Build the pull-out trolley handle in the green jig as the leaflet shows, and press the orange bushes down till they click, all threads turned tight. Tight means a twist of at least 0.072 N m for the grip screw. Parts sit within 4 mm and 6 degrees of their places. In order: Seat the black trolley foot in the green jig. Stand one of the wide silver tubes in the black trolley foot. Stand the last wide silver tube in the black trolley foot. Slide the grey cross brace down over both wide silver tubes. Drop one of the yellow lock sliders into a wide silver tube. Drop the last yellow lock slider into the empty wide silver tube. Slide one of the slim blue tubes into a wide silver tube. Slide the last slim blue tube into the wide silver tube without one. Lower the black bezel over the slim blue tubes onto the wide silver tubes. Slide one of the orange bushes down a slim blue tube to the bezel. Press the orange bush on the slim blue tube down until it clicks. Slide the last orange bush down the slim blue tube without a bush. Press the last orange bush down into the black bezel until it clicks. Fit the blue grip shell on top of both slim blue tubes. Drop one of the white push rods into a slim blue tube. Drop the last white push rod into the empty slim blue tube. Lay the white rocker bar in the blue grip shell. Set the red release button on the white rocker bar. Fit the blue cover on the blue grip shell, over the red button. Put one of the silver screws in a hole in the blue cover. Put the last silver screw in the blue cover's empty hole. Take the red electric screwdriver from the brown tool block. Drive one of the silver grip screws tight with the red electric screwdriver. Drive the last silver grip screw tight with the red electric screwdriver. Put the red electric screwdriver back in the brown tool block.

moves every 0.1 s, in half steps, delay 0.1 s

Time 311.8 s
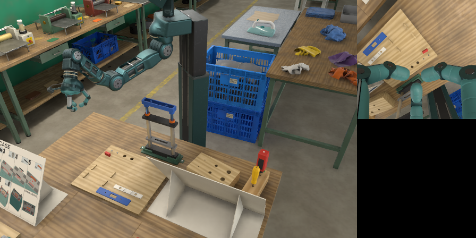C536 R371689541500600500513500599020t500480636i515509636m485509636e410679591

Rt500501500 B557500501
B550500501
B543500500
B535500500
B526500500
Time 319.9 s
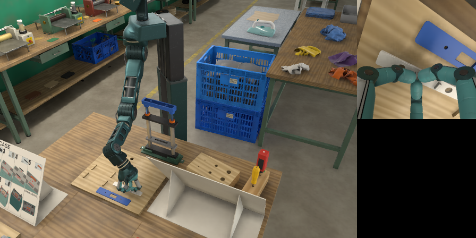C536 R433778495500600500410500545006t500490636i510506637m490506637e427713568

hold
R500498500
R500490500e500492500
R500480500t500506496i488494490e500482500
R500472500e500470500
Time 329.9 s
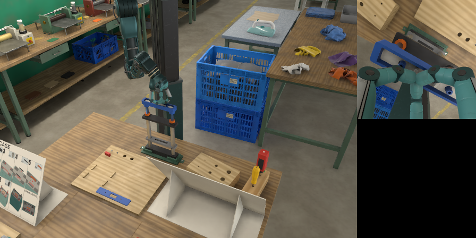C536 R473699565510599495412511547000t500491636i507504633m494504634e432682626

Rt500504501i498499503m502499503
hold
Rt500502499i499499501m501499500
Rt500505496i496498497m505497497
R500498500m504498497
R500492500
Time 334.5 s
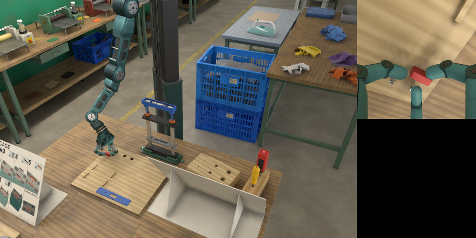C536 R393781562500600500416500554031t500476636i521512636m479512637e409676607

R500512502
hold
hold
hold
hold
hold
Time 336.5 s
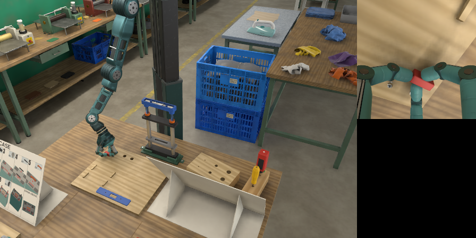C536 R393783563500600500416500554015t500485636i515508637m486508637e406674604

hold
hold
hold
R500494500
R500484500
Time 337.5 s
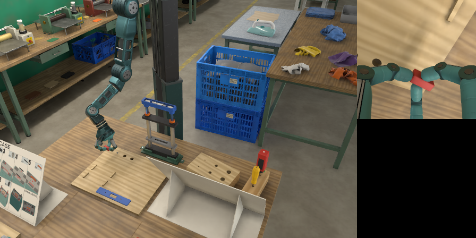C536 R395769562499600500417500556016t500484636i515508637m486508636e417680615

R541396487502508500500
R547396486502508500500
R551396485500506498500
R555398487500506498500t500501500
R557400489500506498500
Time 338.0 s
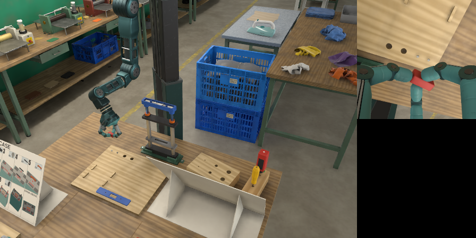C536 R406743559499600500421500561016t500484635i515508636m486508636e427682625

R561402490
R563404492500504500500
R570406495t500501499
R572410499
R575414502502498498500i496498498
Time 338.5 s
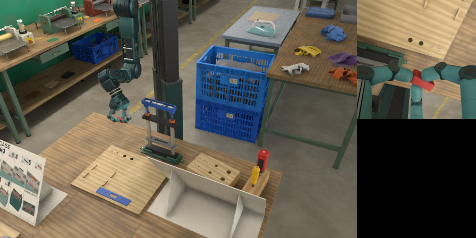C536 R423718557499600500423499564016t500485635i515508636m486508636e429682628

R580418508502496498500
R586424513500492498500
R589432521500490498500
R594444528502486498500
R595456536502482498500
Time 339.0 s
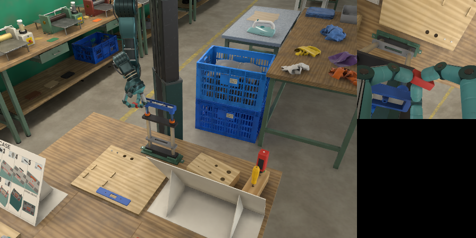C536 R444698561499600500420500559015t500485635i515509637m486508636e430682623

R586474539502480498500
R569490537500482500500
R550500528500486500500
R533504520502490498500
R518506512i496498497m504498498
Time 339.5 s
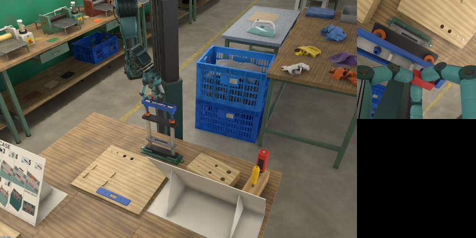C536 R463693570499600500412499547015t500485635i515509637m486508636e433682622

R509506507m504498498
R504502503500498500500
hold
R502500500
hold
R500500498500500498500
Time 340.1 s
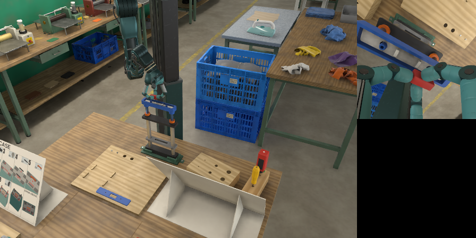C536 R465694571499600500411499545015t500485635i515509636m486508637e433682624

R509502491499500496500m504498497
R520504483499500492500m504498497
R529508478498502488500m504498497
R531508476500502488500
R522510483501500492500m504499498
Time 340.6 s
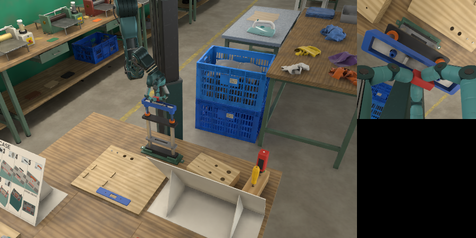C536 R469695567506600500411505546015t500485635i515509636m486508636e433682623

R509512493499500496500
R500512498
R498510500
R498508502m504499497
R498506502501500504500m504499497
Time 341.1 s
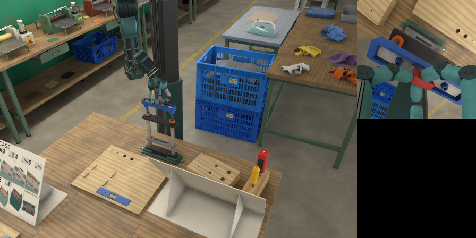C536 R471698566508600500411507546015t500485635i515509636m486508636e433682623

R498506500505500509500m504499497
R500504498508500513500t500500501i496499498m504499498
R502504500506500511500i496499498m504499498
R504504499i496499498m504499498
R502504500502500504500i496499498m504499498
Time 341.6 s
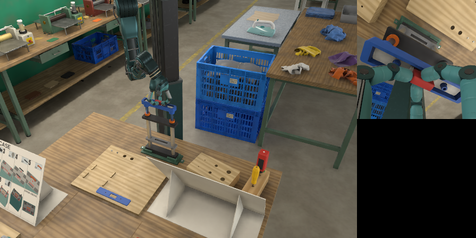C536 R471700566500600504411499546016t500484636i515508636m486508636e435682621

R500502500i496499498m504499498
R500502500t500500499i496499498m504499498
Ri496499498m504499498
Ri496499498m504499498
Rt500501499
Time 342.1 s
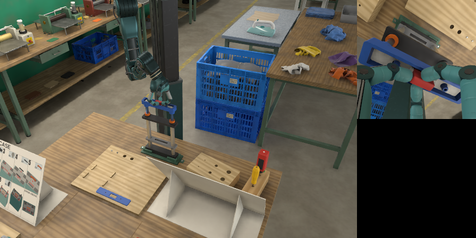C536 R471700566499600505411497546016t500484635i515508636m486508636e435682620

hold
Rt500499500i498499498m502499498
Rt500495501i502501500m497502500
Rt500492501i506503500m493504500
Rt500493501i507504501m493504501
Ri507504501
Rt500498500i505503501
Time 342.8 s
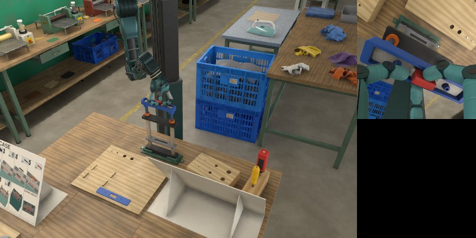C536 R471700566499600505411497546028t500477636i519511636m481511636e435682620

R500500500
hold
hold
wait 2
R500490500i500500501
R500482500
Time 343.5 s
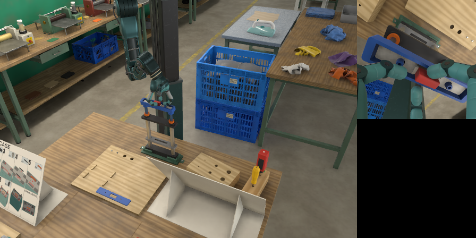C536 R471700566499600505411497546034t500475636i523513636m479512637e435682620

R500476500i499499500
R500478500
R500482500
R500486500
hold
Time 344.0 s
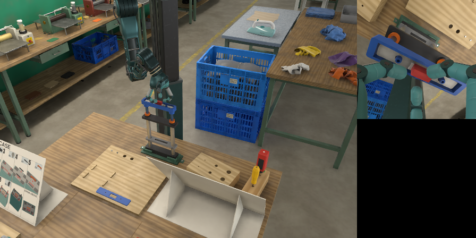C536 R471695566499600505411497546033t500475636i522513637m479512637e436681617

hold
hold
R500496500t500499500m499501500
R496482497t500494500i505503500m494503500
R491468489498504500500t500490505i509505505m490506505
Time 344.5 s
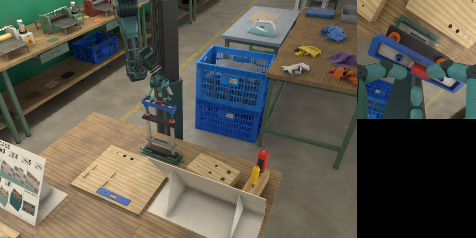C536 R471694566499600505411497546033t500475636i522513637m479512637e437681616

R469470466498514500500t500491505
R450484440500522500500
R441504419500526500500i502501501
R440518413500526500500
R442526411498522500500
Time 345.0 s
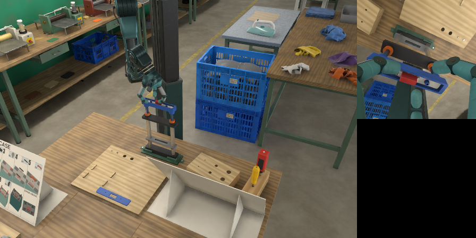C536 R462689555500600504418498557055t500464641i531518642m469518641e436679607

R444528410496520501500
R444528410496518502500
R444528410496516502500
R442526411496514501500
R438526411496514501500
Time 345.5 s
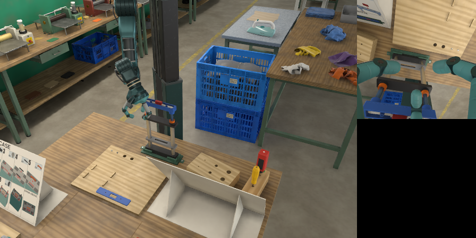C536 R448696532501600503430498571055t500464641i531518642m469518642e432675597

R436524413496514501500
R434524414496512502500
R435522416496510502500
R433522416496510501500
R431522420496510501500
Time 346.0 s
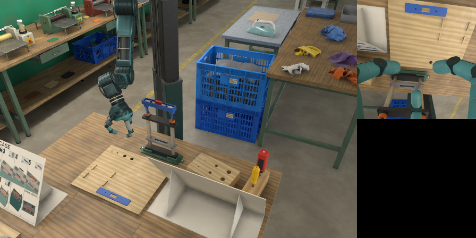C536 R431702509500600502438499579055t500464641i531518642m469518642e426668583

R432520424496510501500
R443516437496508501500
R455510451498506502500
R470508468498504502500
R479504477
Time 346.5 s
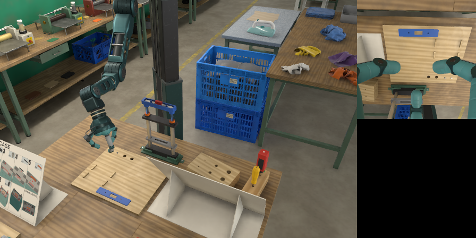C536 R415707492501600501445499583055t500464641i531518642m469518642e418656570

R488504485
R493500491
R496502497498502500500
hold
hold
